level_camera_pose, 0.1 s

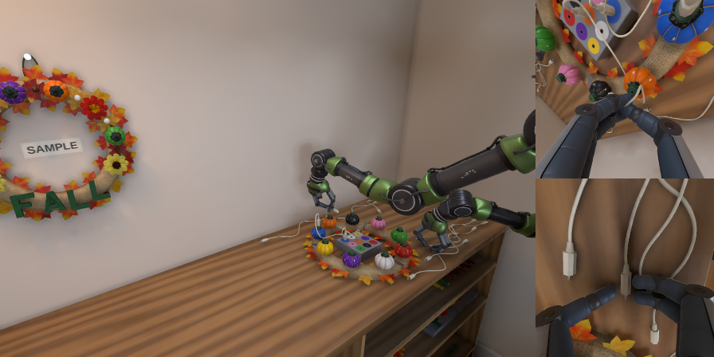R 624 629 967, -2 100 3, 56 3 -83, 19, tips 0 -19 129, 12 17 129, -12 17 130. L 251 503 1108, 46 88 10, -87 42 27, 0, tips 0 1 142, 12 3 143, -12 0 145. Base. Camera 630, -1 31 95, 100 3 0
R656657492498600503556503417019t500500500i500500500m500500500 L563626527546588510413542527000t500500500i500500500m500500500 B500500500

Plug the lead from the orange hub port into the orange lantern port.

R656658492498600503556503417023t500499500i500503502m500503501 Lt500495497i500502499m500507497
